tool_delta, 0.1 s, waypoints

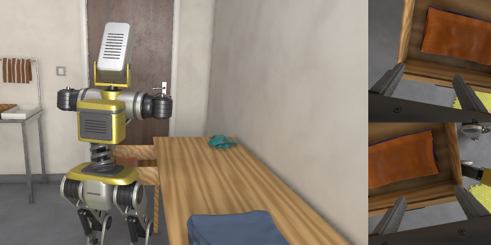R -374 521 1508, 3 100 4, 15 3 -99, 84. L -408 521 1725, 4 100 -3, 15 -3 -99, 84. Base. Camera 1363, 1 24 97, 100 -5 0

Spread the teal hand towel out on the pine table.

R510498496500500500486 L501501496500500500476 B500500500
